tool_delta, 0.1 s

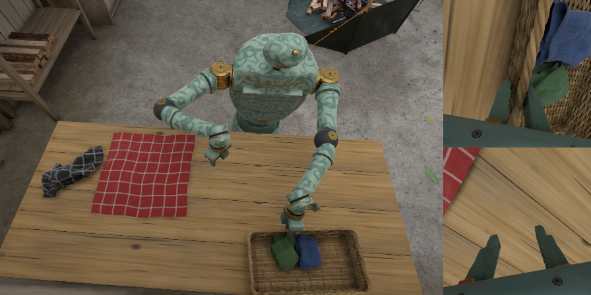R -5 990 478, -1 100 0, 68 1 73, 50. L 283 1050 185, 0 93 -37, 1 -37 -93, 18. Base. Camera 1900, 1 88 48, 100 -1 0

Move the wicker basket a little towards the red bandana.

R500500500 L501500500499499500494 B500500500
